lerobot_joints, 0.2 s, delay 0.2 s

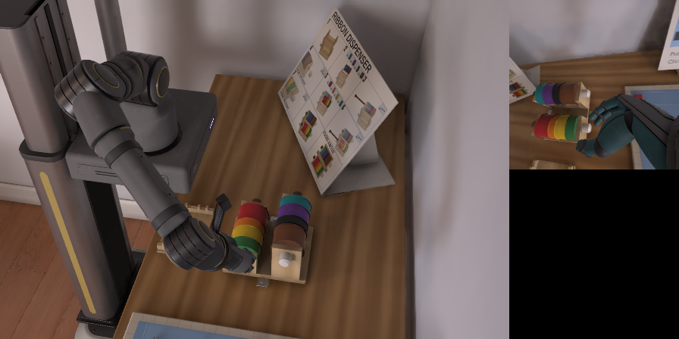R joints 95 55 51 82 -10 75 -10, 319 -288 153, -28 77 -57, 77 -17 -61, 36, tips 13 15 104, 18 64 105, 3 64 106. Torso joints 575. Base. Camera 481 -948 1024, -13 70 -70, 98 18 0
{"j1.pos": 95.3, "j2.pos": 55.1, "j3.pos": 50.6, "j4.pos": 82.0, "j5.pos": -9.8, "j6.pos": 75.1, "j7.pos": -9.5, "grip.pos": 45, "thumb_x.pos": 12.8, "thumb_y.pos": 14.9, "thumb_z.pos": 104.5, "index_x.pos": 18.0, "index_y.pos": 63.8, "index_z.pos": 105.3, "middle_x.pos": 3.4, "middle_y.pos": 63.7, "middle_z.pos": 105.8, "t1.pos": 574.7, "forward.pos": 0.0, "left.pos": 0.0, "turn_left.pos": 0.0}

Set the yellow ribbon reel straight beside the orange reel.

{"j1.pos": 110.7, "j2.pos": 48.5, "j3.pos": 62.1, "j4.pos": 109.4, "j5.pos": -9.7, "j6.pos": 54.7, "j7.pos": -23.2, "grip.pos": 45, "thumb_x.pos": 12.5, "thumb_y.pos": 14.0, "thumb_z.pos": 104.6, "index_x.pos": 18.0, "index_y.pos": 63.9, "index_z.pos": 105.3, "middle_x.pos": 2.7, "middle_y.pos": 63.9, "middle_z.pos": 105.6, "t1.pos": 575.3, "forward.pos": -0.1, "left.pos": 0.0, "turn_left.pos": 0.0}
